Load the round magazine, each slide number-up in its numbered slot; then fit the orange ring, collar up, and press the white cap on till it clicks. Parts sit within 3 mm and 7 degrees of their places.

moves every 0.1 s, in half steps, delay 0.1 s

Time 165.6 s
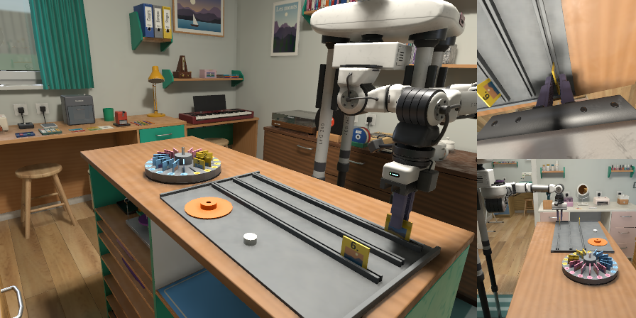C517 R581572387500600500580500559014e657513438

R499500501500500500486
hold
hold
hold
hold
hold
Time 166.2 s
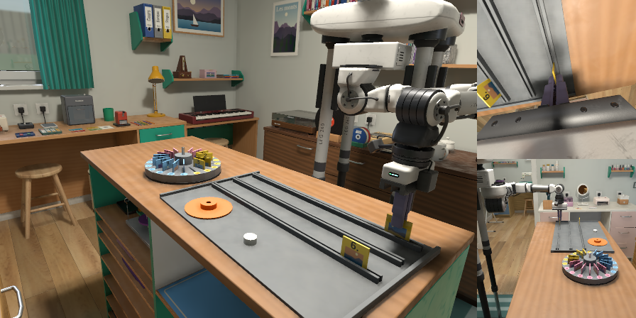C517 R581572387500600500580500559002e657513438

hold
R500496500
R500490500
R501476499
R500460500
R493434507
R482416516500498500500
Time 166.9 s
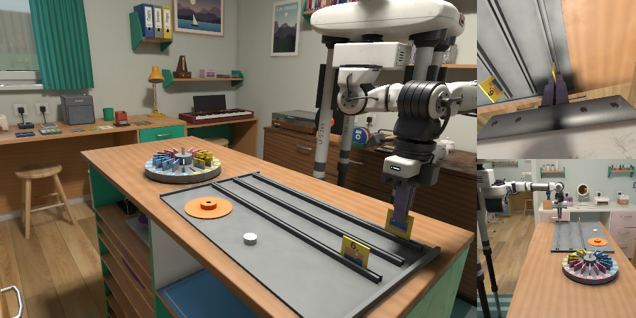C517 R581566387500600500580500560002e656509438

R462416536500492500500
R444430555500488500500
R426452571500484500500
R419470577501480501500
R416486583501476501500
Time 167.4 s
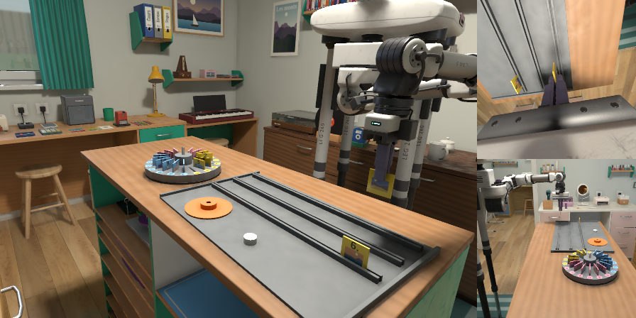C517 R569549399500600499575500567002e650498436

R416494583503476500500
R416500583503476500500
R413500583501476501500
R416500583501476501500
R414500584501476501500
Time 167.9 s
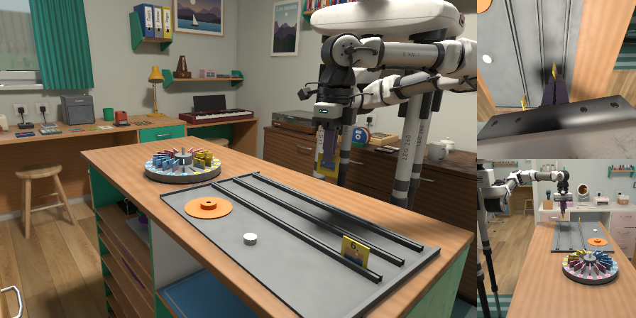C517 R547548420500600500559500581002e636492430

R416502583500474500500e417494470
R415500581500474500500e411510467
R415500581501476501500e407504473
R416500583501476501500e402492483
R414500584501476501500e395504484
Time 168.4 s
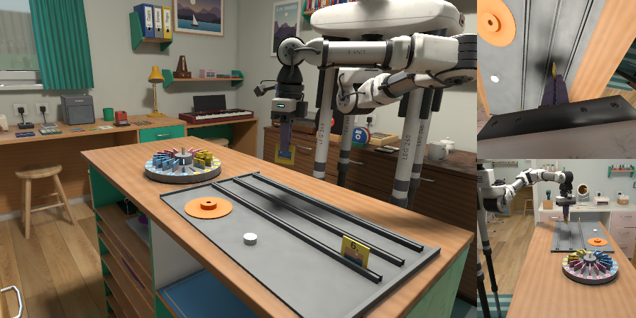C517 R526548440500600500541500591002e613490423

R414500584501476501500e390510488
R415500581501476501500e388498501
R416500583500474500500e390482512
R416498583500476500500e387500515
R416500583500476500500e384518517
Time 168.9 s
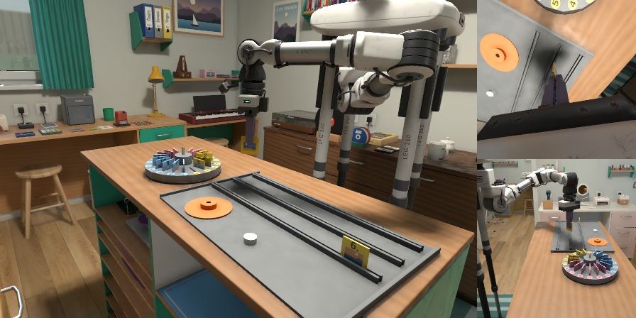C517 R505548462501600500520500598002e585490424

R416502583501476501500e388516525
R416504583501478501500
R417508582499482501500
R421518576499486501500
R434530564
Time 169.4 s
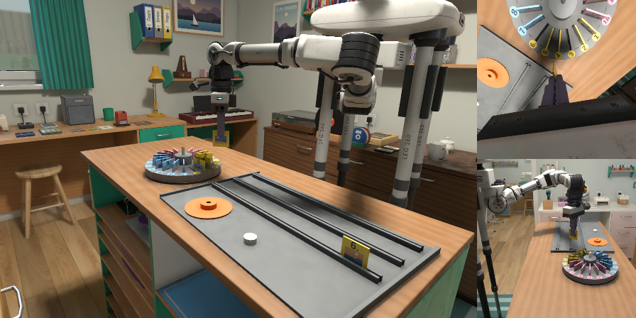C517 R484549482501600500502500600002e558491433

R451540547501496501500
R473552527
R490558509
R500548500
R501532499
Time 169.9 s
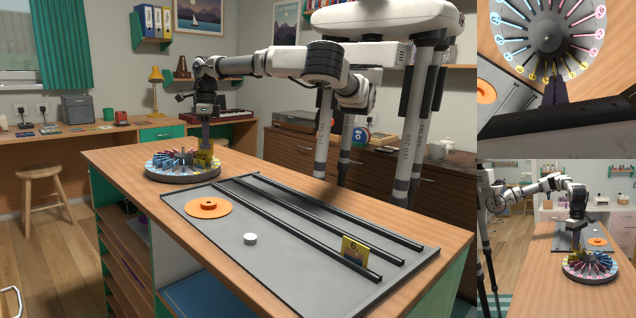C517 R476561490500600500499500600002e549497437

R500514500
hold
hold
hold
R500506500
R499512501
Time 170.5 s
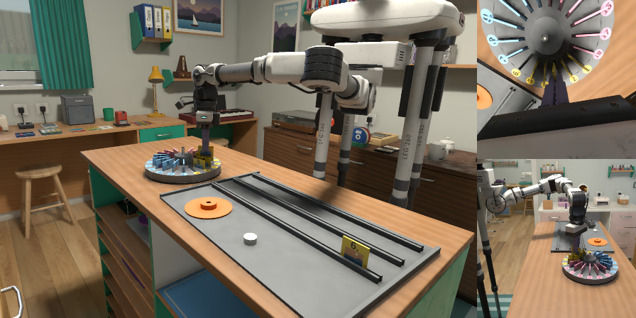C517 R476564490500600500499500600002e549498436

R499518501
R499520501
R500524500
R500524500
R500520500
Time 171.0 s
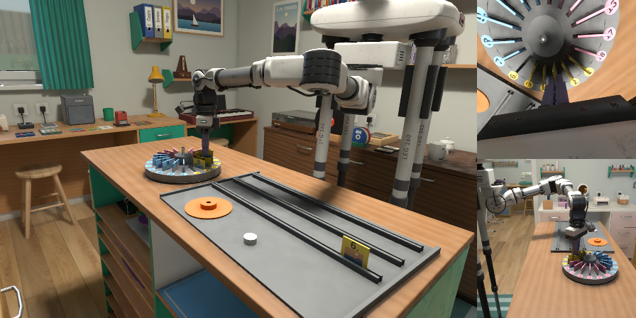C517 R476569491500600500499500600002e548500436

R500514500
hold
hold
R500500500
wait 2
R500500500500500500512
hold
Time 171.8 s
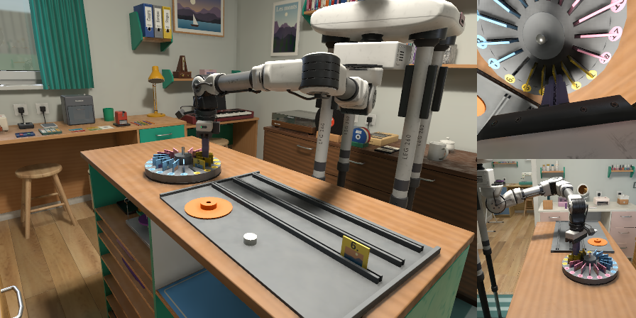C517 R476571491500600500499500600002e548501436

hold
hold
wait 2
R500498500
R500494500
R500482500
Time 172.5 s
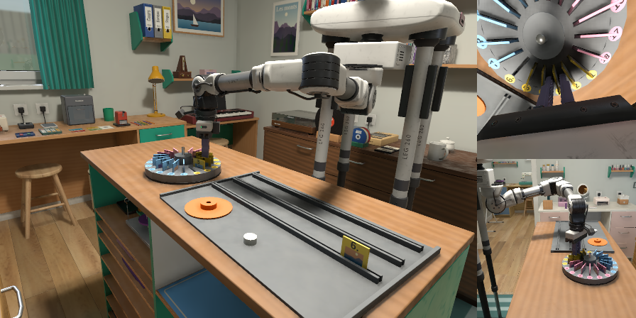C517 R476571491500600500499500600014e548501436

R500466500
R508452488
R519446467500502500500
R535452440500506500500
R550464415500512500500
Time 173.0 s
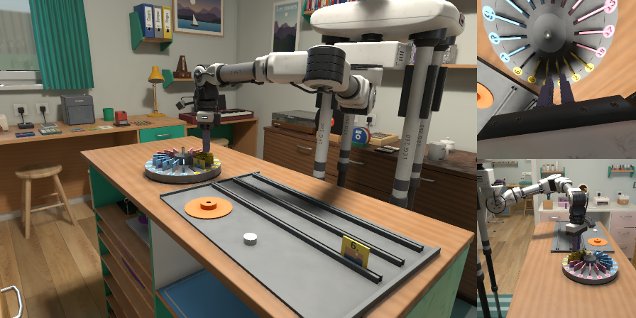C517 R478561487500600500500500600014e554496434

R561478400500518500500
R563490396500522500500
R563496396499524499500
R563500396499526499500
R564500395499526499500e592520471
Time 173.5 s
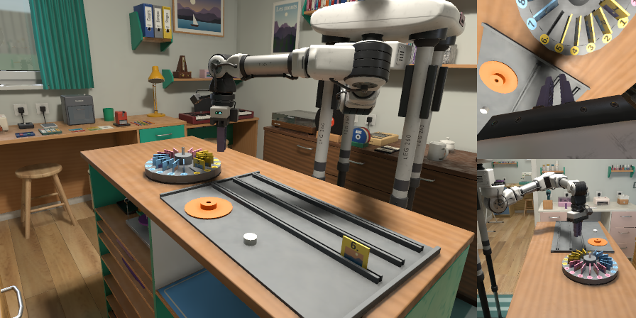C517 R493557462500600500517500598014e578496423

R564500395500526500500
R564500395500526500500
R563500393499526499500
R561500394499526499500
R563502396499526499500
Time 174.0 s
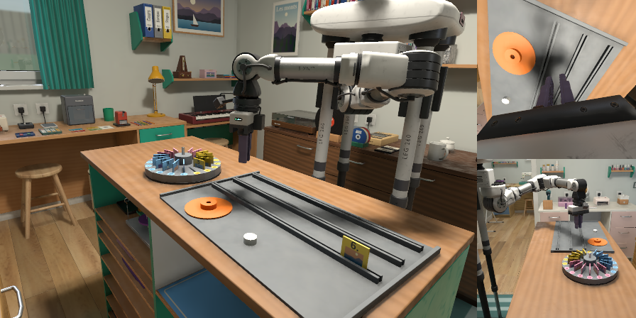C517 R508557435500600500539500592014e600501419

R564502395499526499500
R564500395499526499500
R564500395500526500500
R563500396500526500500
R563500396499526499500
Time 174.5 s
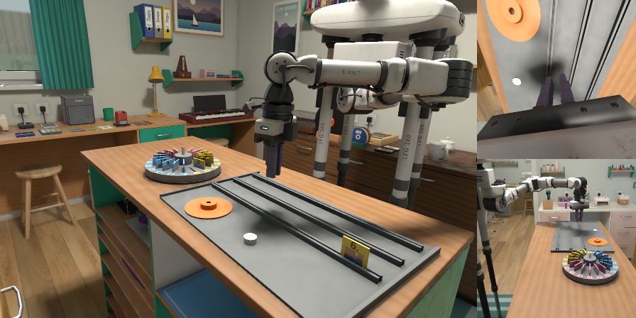C517 R524557409500600501559500581014e616504420

R563500396499526499500
R564502395499526499500
R564502395500526500500
R563506396499524501500
R561510397497518500500
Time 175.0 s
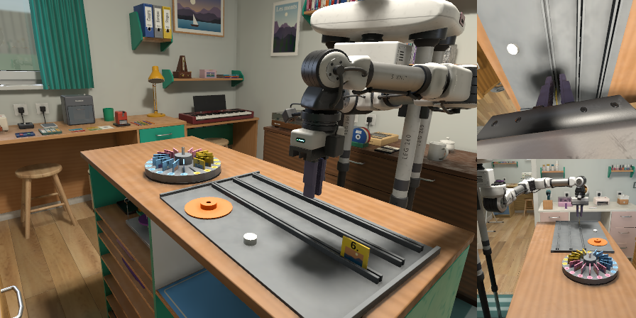C517 R540557383500600501575499566014e622507421

R555520411499512499500
R542528430499508499500
R527534455
R511532477
R502522493
